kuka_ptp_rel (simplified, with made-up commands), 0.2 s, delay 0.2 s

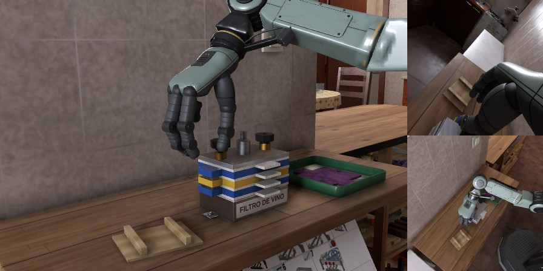R joints -43 26 83 34 -93 -61, 411 482 139, 0 0 -100, -36 93 0, 42, tips 27 25 149, 30 87 150, 8 86 150, -14 48 80. Torso joints 749. Camera -241 657 286, 95 -25 -19, -26 -96 -3

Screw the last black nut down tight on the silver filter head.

PTP_REL {A1 1.34, A2 0.79, A3 -1.28, A4 0.30, A5 -0.30, A6 -1.38}
GRIP(36.7)
SET_thumb({thumb_x -2.5, thumb_y -2.3, thumb_z -0.1})
